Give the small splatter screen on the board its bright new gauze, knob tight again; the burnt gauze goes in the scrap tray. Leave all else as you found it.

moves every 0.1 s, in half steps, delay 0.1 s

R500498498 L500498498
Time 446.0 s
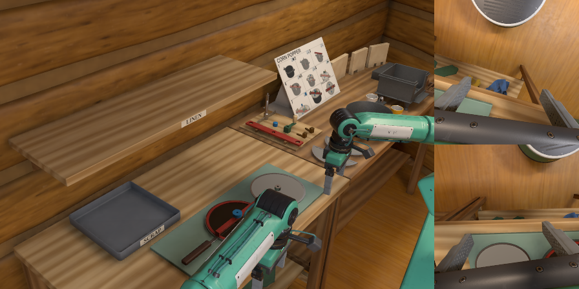C531 R594711542500600500447500415110e686670550 L532707439500600500446500416110e482666362

B504498501
B515492504
B529485507
B542479510
B549475512
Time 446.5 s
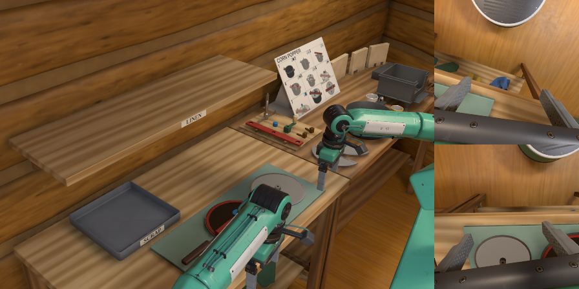C531 R588711549500600500448500414110e681670556 L527706445500600500447500415110e479666366

L500500500 B550474513
B546477512
B537482509
B524488506
B510495503
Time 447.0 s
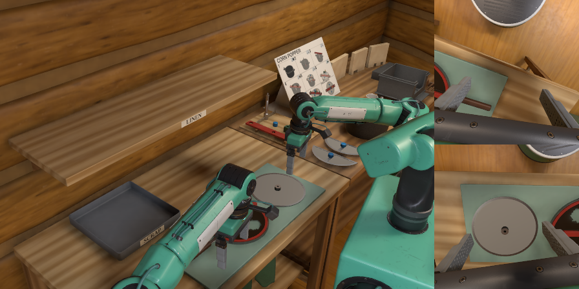C531 R567712571500600500452500412110e659670583 L511707465500600500451500413110e465666384

hold
hold
R500498498
hold
hold
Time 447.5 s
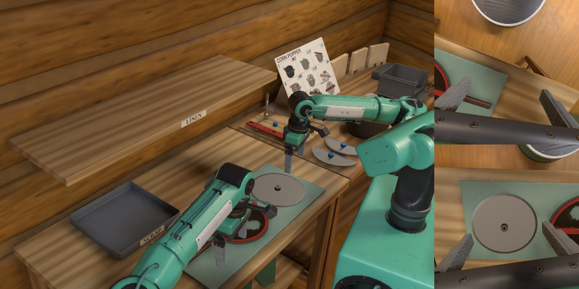C531 R567711570500600500452500412110e658670583 L511706464500600500451500413110e465666384

hold
hold
R495498492500510500460 L496504504500510500460
R485502487500526500460 L489510513500524500460
R472506479500548500460 L478522526500546500460
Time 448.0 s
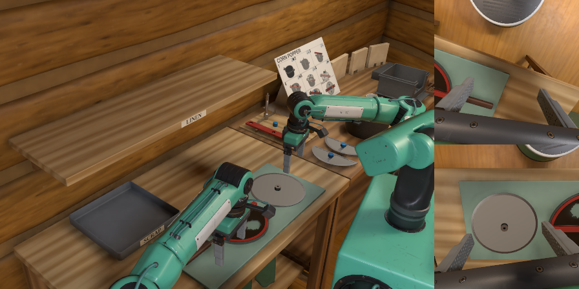C531 R566712570500600500447500415097e658670584 L510707465500600500447500415091e465666385

R461508468500568500460 L468532539502566500462
R453510462500586500477 L462540549502580500500
R448510457502594500500e435472512 L459542555502588500500
R446512457500596500500e431470510 L459542555500594500500
R446510457500598500500e431472508 L457544554500596500500
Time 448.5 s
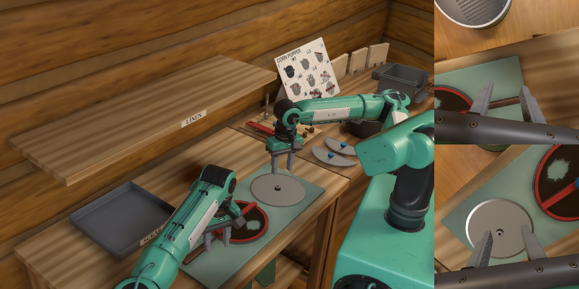C531 R554715562500600500405501469046e646666586 L501717478501600500406501466042e465674391

R448512457500598500500e429476506 L457546556502594500500e505522537
R446512455500598500500e427478504 L457546556502594500500
R448512455500598502500e428478500 L459544551502588502500
R448512457500598502500e432482498 L464542545502576502500
R447514459500598500500e428482496 L475530534502556500500
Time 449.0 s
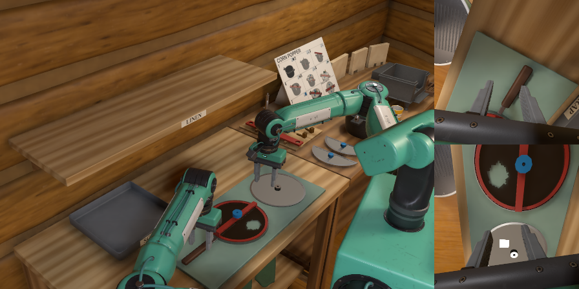C531 R540718551501600500416501554046e628659587 L489729492501600499411501546042e467681401

R448518457500598500500e422484491 L484516521502536500500
R446522455502598500500e421486489 L493506507
R446526455502598502500e423492487
R449526459500592502500e429494486
R455526464500580502500e435496484 L500498498500502500500
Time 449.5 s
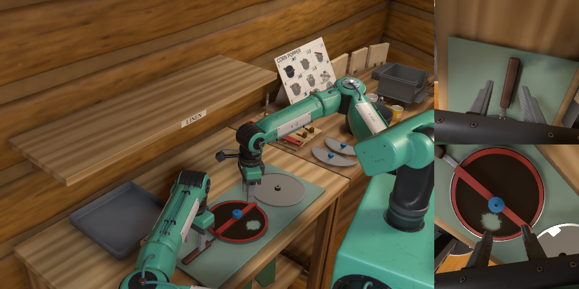C531 R526725540500600500489500599046e608655585 L486733496501600500424501565042e467683405

R468520473500558500500
R479510482500538500500
R491502489500518502500 L502496498
R498498496500506502500
hold
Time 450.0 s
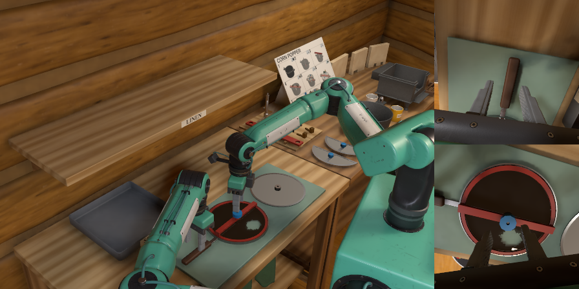C531 R519729535500600500527500596046e598654582 L486733496501600500424501565042e467683405

hold
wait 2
R502498496 L502498496
R502496496 L503496494
hold
hold
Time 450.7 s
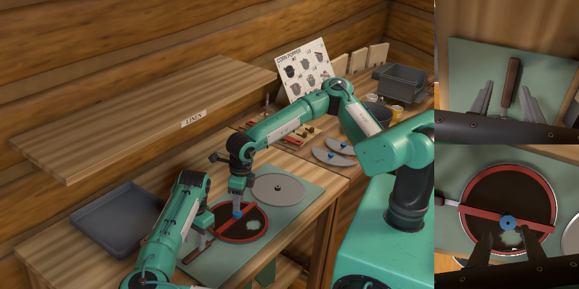C531 R520728535500600500527500596046e598654582 L487733496501600500424501565042e467683405

hold
R500510500500506500500 L495510508502500502500
R498522504502510498493 L493524515502500502490
R498536504 L495540512
R498542500 L498548504
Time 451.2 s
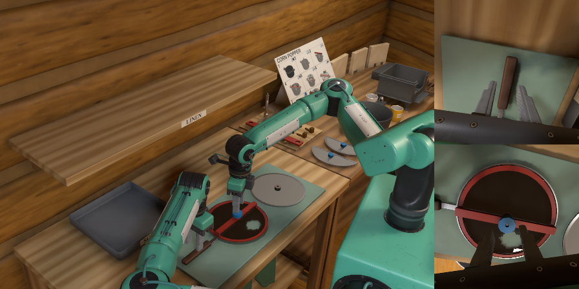C531 R519731536501600500531500595039e597655582 L486736498500600500424500565032e468684406

R500538496 L500542498
R502526498 L502532498
R502514498 L500516498
R500504498500500502478 L500506498500500500480
hold
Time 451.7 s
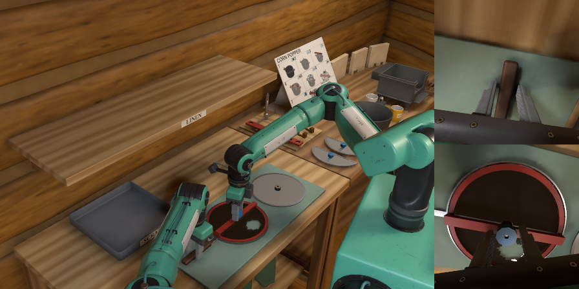C531 R519739536501600500532500595039e596659583 L485745498500600500424500565032e468689406

L502500496
hold
R502498496500498500500
R502498498500486500500 L502500498
R500498498500468500500e494498497
R500498498500446500500
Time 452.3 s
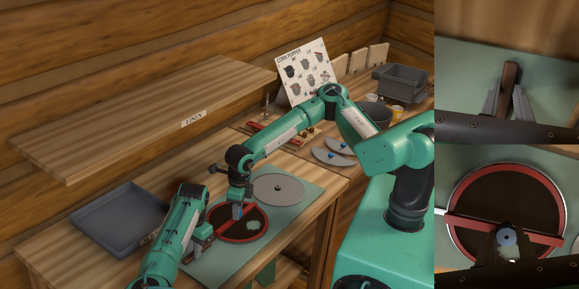C531 R519739536500600500526500597028e596659583 L485745498500600500424500565021e468689406

R500498498500428500500
R500498496500408500500
R500498496500392500500e496504500
R500498496500384500500
R500498498500384500500
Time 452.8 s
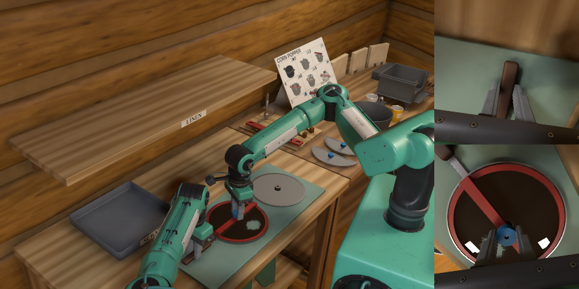C531 R519739536500600500450500587028e596660583 L485745498500600500424500565021e468689406

R500498498500384500500e500508502
R500498498500384500500
R500498498500384500500
R500498498500384500500e496506500
R500498498500384500500
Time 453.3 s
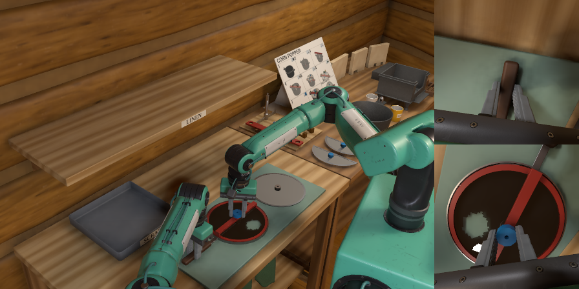C531 R519739536500600500400500500028e596662584 L485745498500600500424500565021e468689406

R500498498500384500500
R500498498500384500500e496506500
R500498498500384500500
R502498496500386500500
R502498496500386500500e498504500
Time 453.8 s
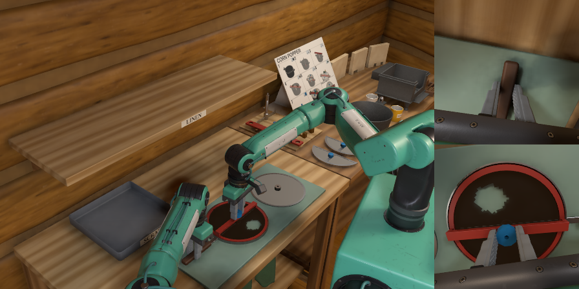C531 R519739536500600500450500413028e596663584 L485745498500600500424500565021e468689406

R500498498500384500500
R500498498500390500500
R500498498500430500500
hold
R500498498500496500500
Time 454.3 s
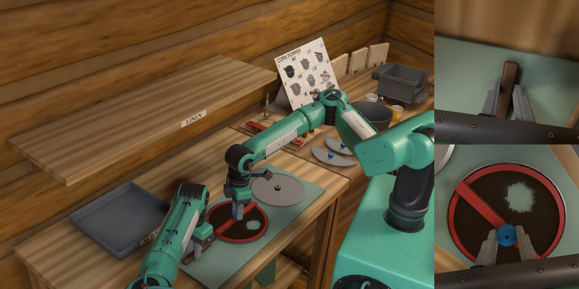C531 R519739536500600500530500405028e597665584 L485745498500600500424500565021e468689406

hold
hold
R500498496500550500510e494494497
R500498496500598500500
R500498498500618500500
R502498498500620500500e496494498
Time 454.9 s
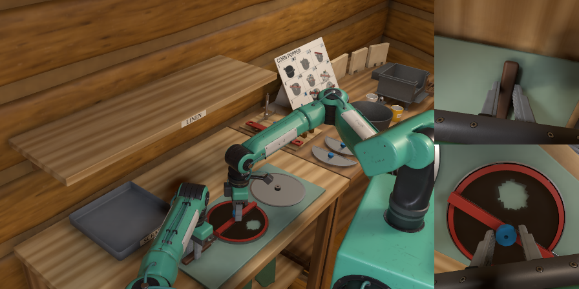C531 R519739536500600500497500400038e596664584 L485745498500600500424500565021e468689406

R502498498500622500500
R500498498500622500500
R500498500500622500500e494496497
R502498498500620500500
R502498498500620500500
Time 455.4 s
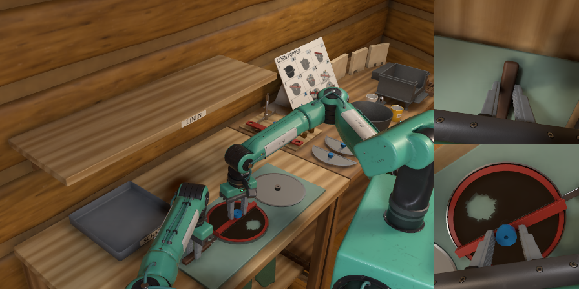C531 R519739536500600500410500457038e596662584 L485745498500600500424500565021e468689406

R500498498500620500500e496494498
R500498498500622500500
R500498498500622500500
R502498498500622500500e496492498
R502498498502620500500
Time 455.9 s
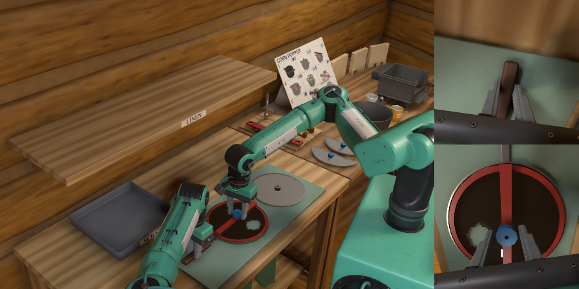C531 R519739536500600500420500561038e596661583 L485745498500600500424500565021e468689406

R500498496502620500500
R500500498500622500500e494494497
R500498498500622500500
R500496498500620500500
R502498498500620500500e494492495
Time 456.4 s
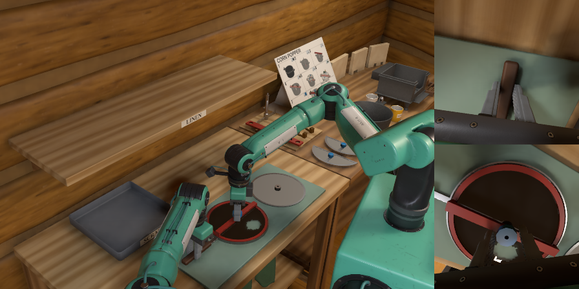C531 R519739536500600500518500598038e596659583 L485745498500600500424500565021e468689406

R502498498500622500500
R500498498500622500500
R500498498500620500500e492492495
R500498498500620500500
R500498496500620500500
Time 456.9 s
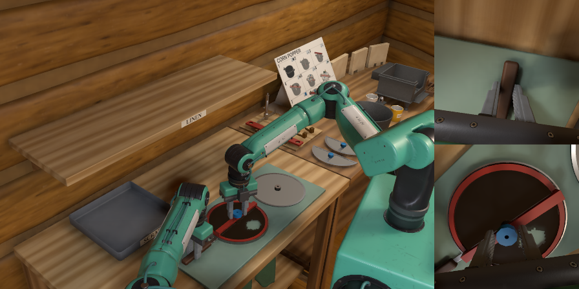C531 R519739536500600500598500518038e595656582 L485745498500600500424500565021e468689406

R502498498500622498500e492490495
R502498498500614498500
R500498498500580500500
R500500498500532500478
R500498498500464500500
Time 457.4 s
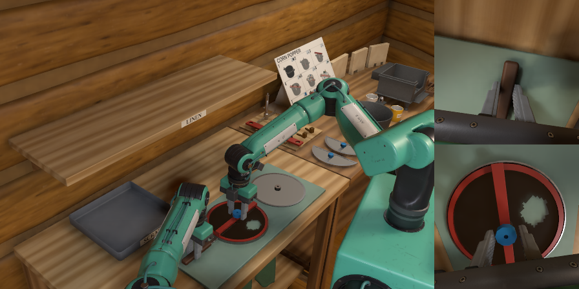C531 R519739536500600500577500436038e595654582 L485745498500600500424500565021e468689406

R502498498500408500500e496506500
R502498498500382500500
R500498498500378500500
R500498498500378500500e496514502
R500498498500378500500
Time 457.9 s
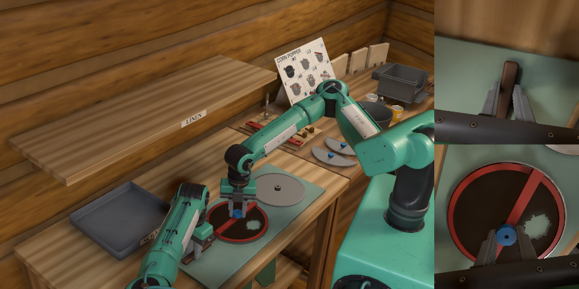C531 R519739536501600500600499504029e595656582 L485745498500600500424500565021e468689406

R500498498500378500500e498508502
R500498498500376500500
R500498498500376502500
R500498496500378502500e502508502
R500498496500378500500
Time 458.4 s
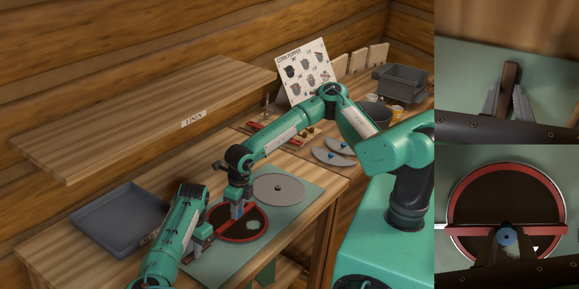C531 R519739536500600500541499591029e596659583 L485745498500600500424500565021e468689406

R500498496500376500500
R500498496500376500500e500506502
R500498496500378500500
R500498496500378500500
R500498496500378500500e500508502
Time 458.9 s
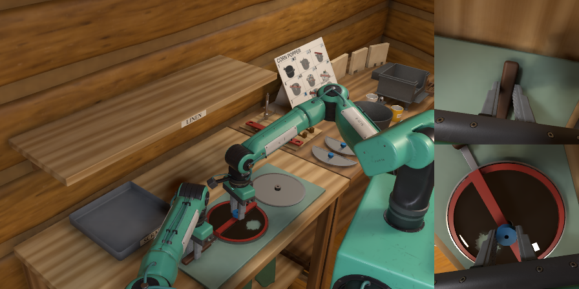C531 R519739536500600501436499577029e596660583 L485745498500600500424500565021e468689406

R500498496500376500500
R500498496500376500500
R500498496500378500500e496508500
R500498496498378500500
R500498496500376500500
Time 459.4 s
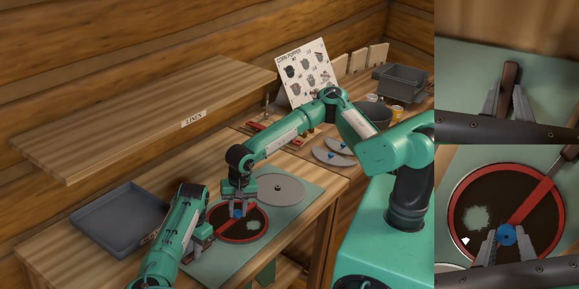C531 R519739536500600500403500477029e597662584 L485745498500600500425500566021e468689406

R500498498500376500500e496506500
R500498498500378500500
R500498498500378500500
R502498498500378500500e498504500
R502498498500384500500
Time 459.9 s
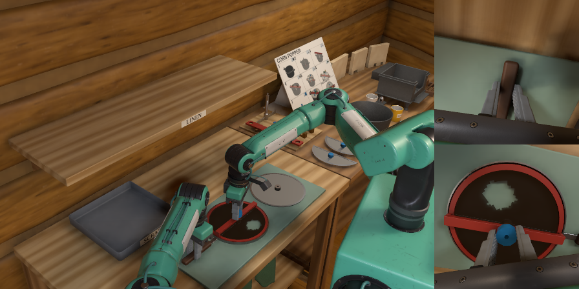C531 R519739536500600500478500402029e597664584 L485745498500600500424500566021e468689406

R502498498500426500500
R502498498500472500500
hold
hold
R500498498500548500510
